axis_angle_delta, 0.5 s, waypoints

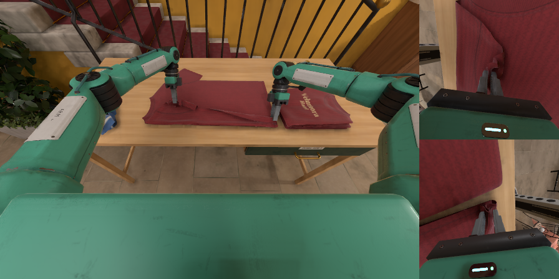R 590 -318 857, -54 1 -84, -84 0 54, 19. L 705 186 862, -46 0 -89, 89 -1 -46, 8. Base. Head 0 57. Camera 127 -1 1383, 54 0 -84, 0 -100 0

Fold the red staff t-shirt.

right position: 0.5 0.0 0.0; rotation: -0.99 0.15 -0.03 0.4; gripper: 5.0
left position: 0.6 0.0 0.0; rotation: -0.03 1.00 0.05 0.1; gripper: 5.0
base: 0.0 0.0 0.0
head: 0.0 -0.1
